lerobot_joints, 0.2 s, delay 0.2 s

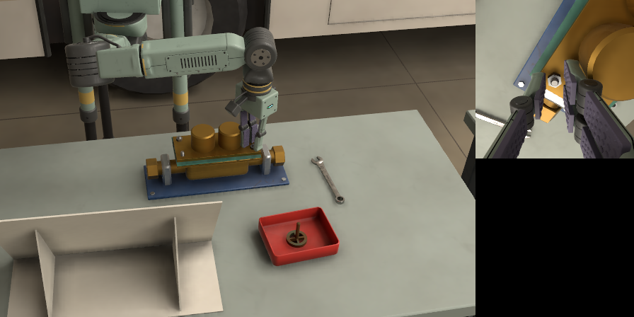R joints 10 115 -79 99 -64 96 140, 567 333 124, 0 0 -100, -73 -68 1, 18. Torso joints 603. Base. Camera 1814 241 1130, -76 3 -65, 2 100 3
{"j1.pos": 10.2, "j2.pos": 114.7, "j3.pos": -79.1, "j4.pos": 98.9, "j5.pos": -63.6, "j6.pos": 96.2, "j7.pos": 139.8, "grip.pos": 15, "t1.pos": 602.7, "forward.pos": 0.0, "left.pos": 0.0, "turn_left.pos": 0.0}

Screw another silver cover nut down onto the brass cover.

{"j1.pos": 13.8, "j2.pos": 115.1, "j3.pos": -71.6, "j4.pos": 95.3, "j5.pos": -62.5, "j6.pos": 104.2, "j7.pos": 120.3, "grip.pos": 15, "t1.pos": 602.6, "forward.pos": -0.1, "left.pos": -0.2, "turn_left.pos": 0.0}
